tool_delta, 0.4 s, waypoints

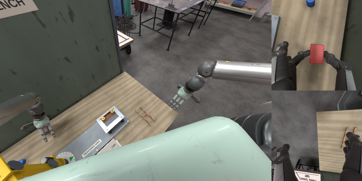R 313 619 354, 3 99 17, -70 14 -70, 126, tips 0 -86 138, 23 85 140, 0 85 140, -23 84 140. L -669 769 168, -28 90 -34, -77 1 64, 31, tips 0 25 144, 23 -83 143, 0 -24 146, -23 -83 143. Base. Camera 835, 0 83 56, 100 0 0

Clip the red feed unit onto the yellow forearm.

R500500500t500500500i500500500m500500500r500501500 L521494493501498495485t500472488i500503501m500541478r500503502 B500500500
